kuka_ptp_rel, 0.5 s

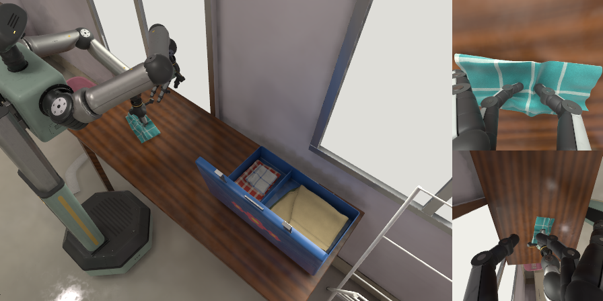R joints 119 39 -118 102 -73 22 -28, 540 -218 360, 0 6 -100, -100 1 0, 28, tips 0 -24 145, 23 102 129, 0 22 146, -23 102 129. L joints 78 2 -125 78 -54 -6 -114, 467 5 18, 1 1 -100, -22 -97 -2, 18, tips 0 21 145, 23 -100 132, 0 -15 147, -23 -103 129. Torso joints 854. Base. Camera -193 -1177 1452, 45 39 -80, 65 -76 0

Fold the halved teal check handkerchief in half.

R: GRIP(28.5)
L: PTP_REL {A1 0.03, A2 -0.03, A3 0.03, A4 0.04, A5 -0.06, A6 0.00, A7 0.07}
L: GRIP(3.7)
L: SET_thumb({thumb_x 0.0, thumb_y -5.2, thumb_z 0.2})
L: SET_middle({middle_x 0.0, middle_y 5.7, middle_z 0.3})
